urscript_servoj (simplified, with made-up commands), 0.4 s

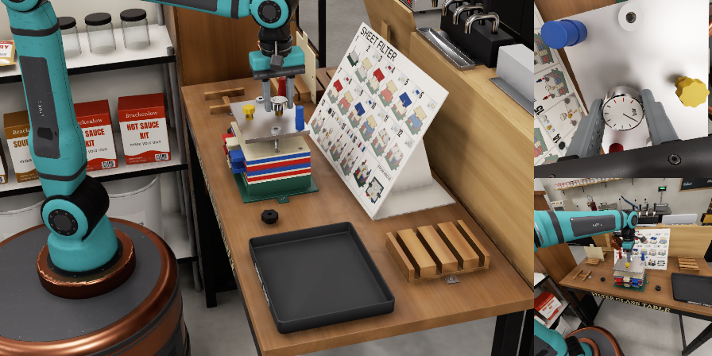R joints 37 -5 103 0 81 -117, 502 -329 174, 0 0 -100, -98 18 0, 38. Camera -73 -1692 897, 31 79 -52, 92 -39 -4
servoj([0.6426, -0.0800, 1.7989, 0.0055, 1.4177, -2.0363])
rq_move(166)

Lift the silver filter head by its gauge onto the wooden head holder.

servoj([0.6426, -0.0802, 1.7599, 0.0027, 1.4605, -2.0359])
rq_move(189)
